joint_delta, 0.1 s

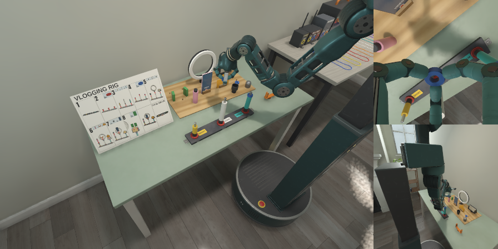R joints -44 18 119 -19 -97 -167, 413 248 201, 7 -6 -100, -94 -34 -5, 24, tips 0 -21 136, 17 10 136, -18 10 136. Torso joints 699. Base. Camera -229 865 846, 56 -34 -76, -51 -86 0

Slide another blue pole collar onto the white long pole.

R428506530484447524485t500507496i490493493m511492492 B500500500
